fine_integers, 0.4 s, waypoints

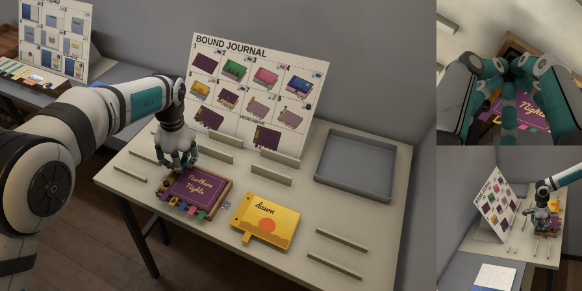R 594 401 51, 0 0 -100, 3 -100 0, 13, tips 0 -15 146, 14 -4 146, 8 12 146, -8 11 146, -14 -5 146. Base. Camera 346 -121 703, 41 56 -72, 78 -62 -3
59397,40058,5131,-31411,-412,4,1349,0,-1516,14606,1418,-418,14571,830,1242,14582,-848,1131,14614,-1355,-516,14573,0,0,0

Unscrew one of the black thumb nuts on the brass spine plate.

59387,40052,5164,-28502,-13233,30,0,0,-1019,14307,776,-304,14291,519,604,14233,-407,481,14244,-750,-132,14227,-26,16,0
